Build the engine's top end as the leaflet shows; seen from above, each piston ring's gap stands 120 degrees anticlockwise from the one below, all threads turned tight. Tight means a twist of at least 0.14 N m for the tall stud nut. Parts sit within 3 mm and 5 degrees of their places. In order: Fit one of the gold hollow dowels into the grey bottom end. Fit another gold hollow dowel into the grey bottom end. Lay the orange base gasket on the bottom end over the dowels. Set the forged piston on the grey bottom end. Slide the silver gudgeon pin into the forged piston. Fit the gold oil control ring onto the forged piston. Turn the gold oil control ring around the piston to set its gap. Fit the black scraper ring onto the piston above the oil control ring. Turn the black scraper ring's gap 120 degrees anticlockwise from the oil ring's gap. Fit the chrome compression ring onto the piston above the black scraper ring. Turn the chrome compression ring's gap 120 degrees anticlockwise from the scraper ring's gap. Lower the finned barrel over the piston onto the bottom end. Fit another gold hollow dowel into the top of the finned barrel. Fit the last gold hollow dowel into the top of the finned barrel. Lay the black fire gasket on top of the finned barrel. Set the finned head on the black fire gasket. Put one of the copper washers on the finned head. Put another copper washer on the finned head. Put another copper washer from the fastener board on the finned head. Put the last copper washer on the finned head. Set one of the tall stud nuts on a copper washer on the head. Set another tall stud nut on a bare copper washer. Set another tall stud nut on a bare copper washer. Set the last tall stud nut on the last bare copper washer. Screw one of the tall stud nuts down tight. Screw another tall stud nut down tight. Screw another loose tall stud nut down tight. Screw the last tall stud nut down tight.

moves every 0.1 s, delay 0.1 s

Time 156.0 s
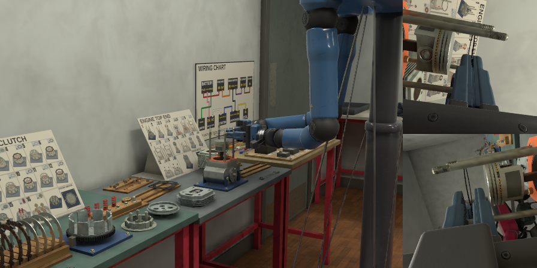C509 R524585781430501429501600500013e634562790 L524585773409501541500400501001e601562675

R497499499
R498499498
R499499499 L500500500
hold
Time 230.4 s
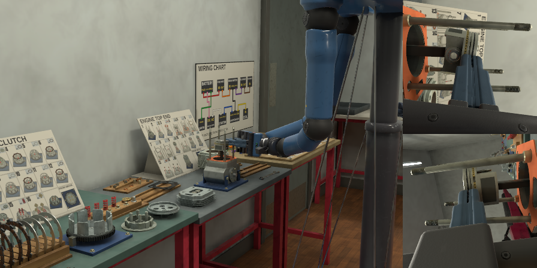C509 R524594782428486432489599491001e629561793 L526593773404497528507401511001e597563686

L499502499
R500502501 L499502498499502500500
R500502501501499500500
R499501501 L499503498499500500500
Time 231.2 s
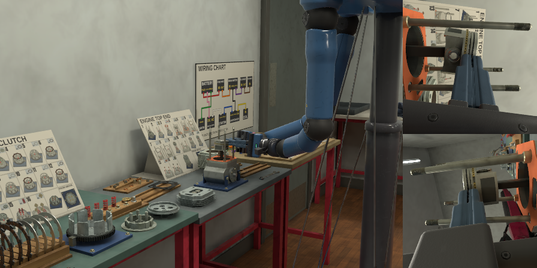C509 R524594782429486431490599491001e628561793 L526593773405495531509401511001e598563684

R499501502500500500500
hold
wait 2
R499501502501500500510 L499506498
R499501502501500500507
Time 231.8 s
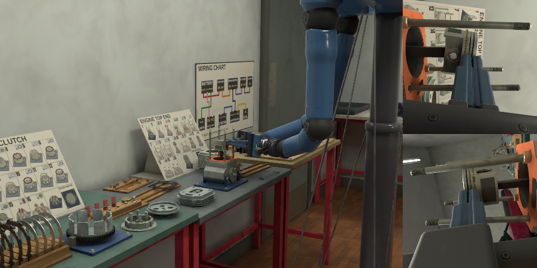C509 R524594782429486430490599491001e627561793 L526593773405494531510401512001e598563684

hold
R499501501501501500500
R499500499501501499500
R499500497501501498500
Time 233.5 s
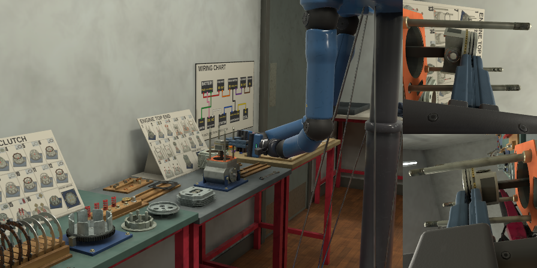C509 R524594782428489431491599493006e629562792 L526593773405494531510401511001e598563685

hold
hold
R498501499
hold
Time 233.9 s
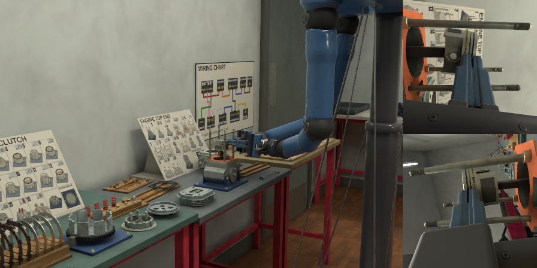C509 R524594782428489432491599493001e629562792 L526593773405494531510401511001e598563685

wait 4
R499501500 L499505498
R499501500501499500500 L499504498
R499501501 L499503498499500499500
R499501501500498501500
R499501501500498501500 L500503497500501499500
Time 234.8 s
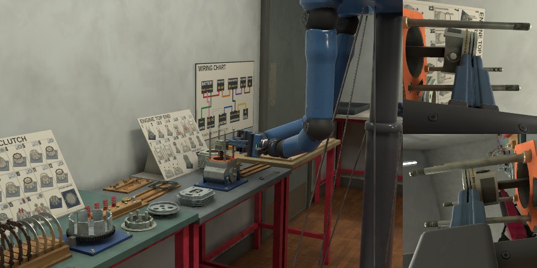C509 R524594782429489431491599493001e629562792 L526593773405494531510401511001e598563684

R499501501500498501500
R499501501500498501500 L500502497500501500500
R499501501500498501500
L500502497500500499500
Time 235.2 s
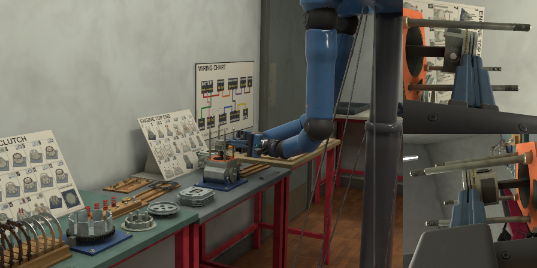C509 R524594782431487428490599491001e626561794 L526593773406494533510401510001e598563683

R499501501
hold
hold
R499502501502500500500
R499504501503500500500 L500503497
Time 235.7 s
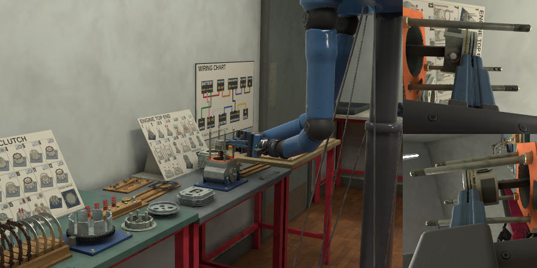C509 R524594782432486428490599491001e625561794 L526593773406494533510401509001e598563683

R499505500503501500500 L500503498
R499506500
L499503498
L499503498499499500510
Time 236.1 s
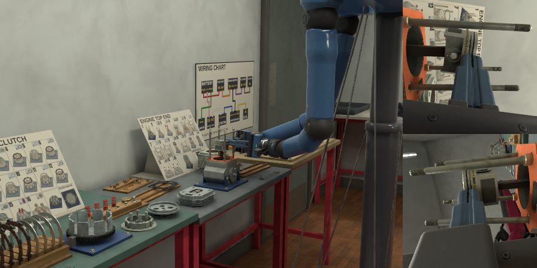C509 R524594782432487428489599493001e625561795 L526593773406494533510401509001e598563683

L499503498499499500507
R499506500503500499500 L499503498500500499500
L499502499500499498500
L498499501499498497500
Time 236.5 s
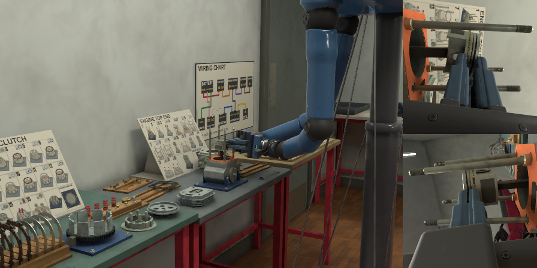C509 R524594782432488427489599493001e625561795 L526594772406494533510401510011e598563683

L497499502499499497500
L497500502499499498500
hold
hold
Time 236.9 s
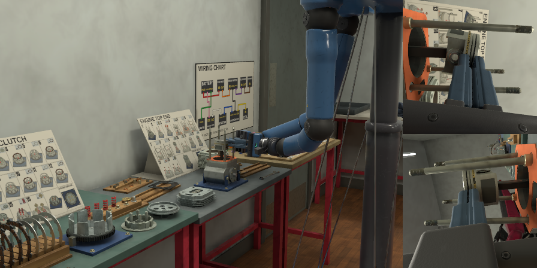C509 R524594782432488427489599493001e625561795 L526593773405498531506401511005e598563683

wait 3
L498499502
L498499502499500500500
hold
hold
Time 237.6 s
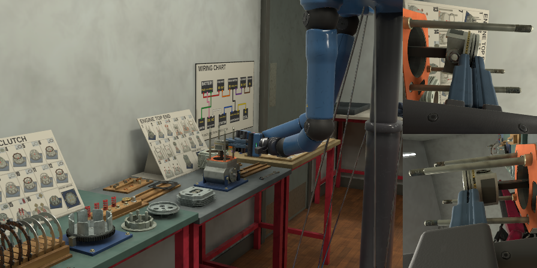C509 R524594782432488427489599493001e625561795 L526593773405498531506401512005e598563684

hold
hold
hold
L498499502500500500495
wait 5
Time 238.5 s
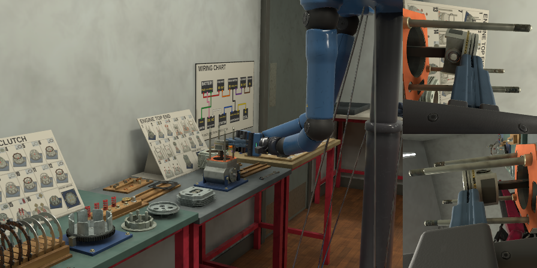C509 R524594782432488427489599493001e625561795 L526593773405498530506401513001e598563684

R500505500501501500500
R500504500 L498501501501500501500
R500503501500500499500 L498501501502500502500
R500502501
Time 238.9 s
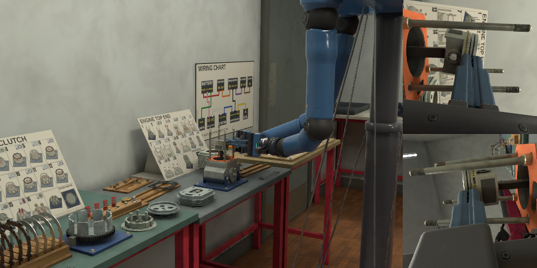C509 R524594782432487428489599493001e625561794 L526593773405497530507401512001e598563684

R500501501500500500500 L499501501501500501500
hold
hold
hold
R500501501501499500500 L499501500
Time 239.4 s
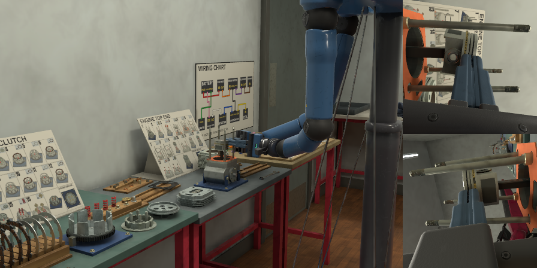C509 R524594782432486428490599491001e625561795 L526593773405494530509401510001e597563684

L499501499500501499500
R499501501501498500500 L499501498
R499500501501498500500 L500501498
R499500501501498500500 L500501497
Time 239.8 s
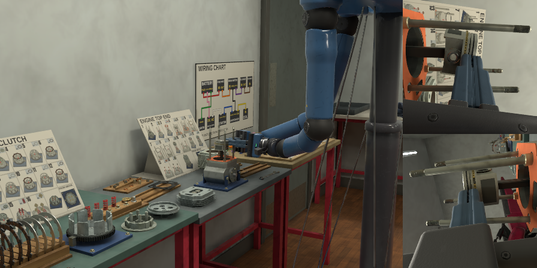C509 R523594782434487426490599491001e624560795 L526593773405495531508401510001e598563684

R499500500501498500500 L500501497500501500500
hold
R500500500 L500501497
hold
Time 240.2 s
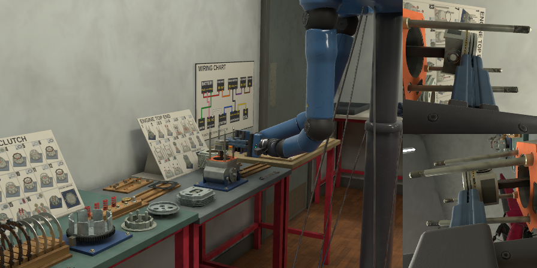C509 R523594782436488425491599491001e623560796 L526593773406495533509401509001e598563683

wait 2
R500500499 L500501496
hold
R500501498500499501500
L500501495
R500501498500500500500
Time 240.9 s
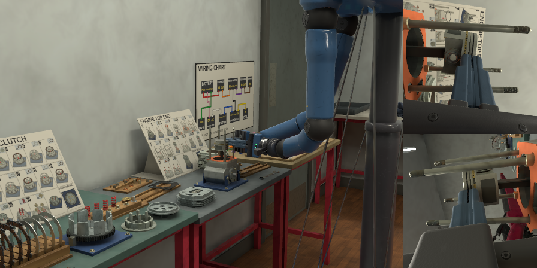C509 R523593782436487424490599491001e623560796 L526593773406495533509401509001e598563682

hold
hold
hold
R499501499501499500500
hold
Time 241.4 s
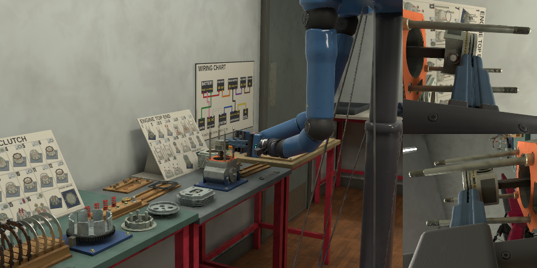C509 R523594782436486425490599490001e623560796 L526593772406495533509401509001e598563682

R499501500501499499500
R499501501501499499500 L500501495500500500500
R498500501501499500500
R498500501501499500500
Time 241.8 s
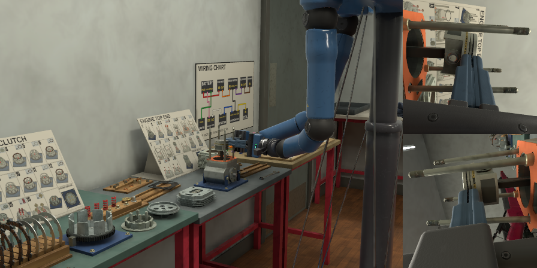C509 R523594782437487423491599491001e622560797 L526593772406495534509401509001e598563682

hold
R498500501501500500500
hold
hold
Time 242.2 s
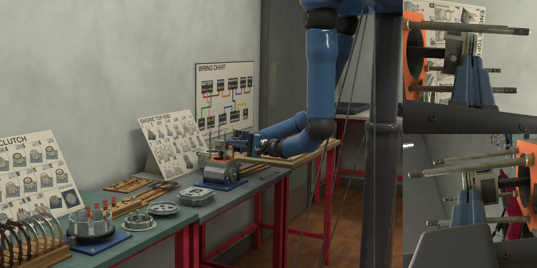C509 R523593782438487422491599491001e621559797 L526593772406495534509401509001e598563681

R498501501 L500501496499499500500
R498503501501501501500 L500502496498499500500
R498504501 L499503496498499501500
R498505501502500501500 L499503496
L499503497499498500500
